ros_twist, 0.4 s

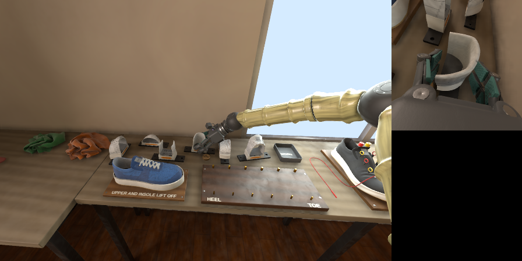R 830 68 23, 1 74 -67, 100 -1 0, 72. Camera 139 9 564, 83 9 -55, 11 -99 0

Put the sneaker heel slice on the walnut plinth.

twist: {linear: {x: -0.001, y: 0.000, z: -0.002}, angular: {x: 0.00, y: 0.00, z: 0.00}}
gripper: {position: 0.032}
